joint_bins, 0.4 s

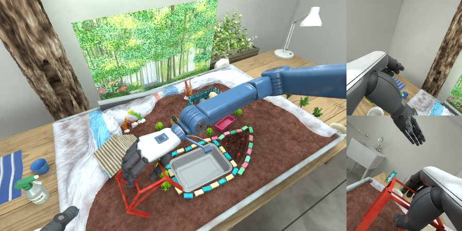R joints 35 51 -54 112 56 -22 3, 705 -90 153, 32 43 -84, 57 63 54, 65, tips 22 26 176, 30 115 178, 6 112 178, -18 109 173, -39 121 155. L joints 28 27 -12 116 40 -55 59, 808 140 408, 38 -79 -48, -92 -27 -29, 136, tips 21 15 175, 30 -148 177, 6 -149 178, -18 -150 173, -40 -147 146. Torso joints 467. Camera 496 172 763, 23 -68 -70, -96 -29 -3

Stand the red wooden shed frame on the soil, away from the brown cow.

130 127 129 129 128 125 129 85 128 129 127 128 125 128 128 125 127 128 126 128 128 127 128 128 128 128 128 128 128 128 255 128 128 128 128 128 128 128 128 128 128 128 128 128 128 128 128
